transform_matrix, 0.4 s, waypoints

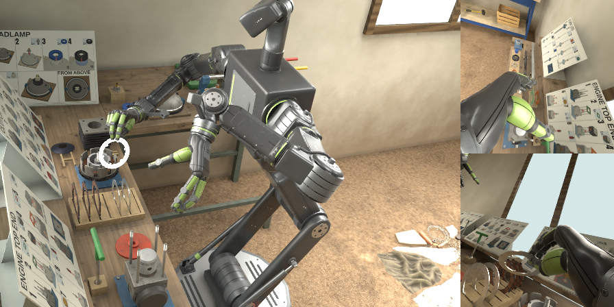R 442 -176 181, 54 72 -43, 46 18 87, 0, tips 15 41 124, 24 53 125, 6 54 125, -10 42 56, -22 42 51. L 475 388 431, 79 -3 -61, 19 -94 29, 96, tips 15 12 123, 21 -106 124, 4 -106 125, -13 -107 122, -28 -104 102. Base. Camera 808 1262 1186, -40 -72 -57, -91 40 14
right matrix: -0.705 0.464 0.537 0.442 0.667 0.177 0.723 -0.176 0.240 0.868 -0.435 0.181; gripper: 0.000; thumb: 0.015 0.041 0.124; index: 0.024 0.053 0.125; middle: 0.006 0.054 0.125; ring: -0.010 0.042 0.056; little: -0.022 0.042 0.051
left matrix: 0.578 0.188 0.794 0.475 0.345 -0.938 -0.030 0.388 0.739 0.291 -0.607 0.431; gripper: 0.096; thumb: 0.015 0.012 0.123; index: 0.021 -0.106 0.124; middle: 0.004 -0.106 0.125; ring: -0.013 -0.107 0.122; little: -0.028 -0.104 0.102
base: 0.000 0.000 0.000

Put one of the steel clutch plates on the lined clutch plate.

right matrix: -0.592 0.150 0.791 0.453 0.805 0.074 0.589 -0.220 0.030 0.986 -0.165 0.148; thumb: 0.017 0.053 0.120; index: 0.022 0.045 0.122; middle: 0.006 0.049 0.121; ring: -0.011 0.042 0.057
left matrix: 0.578 0.188 0.794 0.474 0.345 -0.938 -0.029 0.389 0.739 0.291 -0.607 0.430
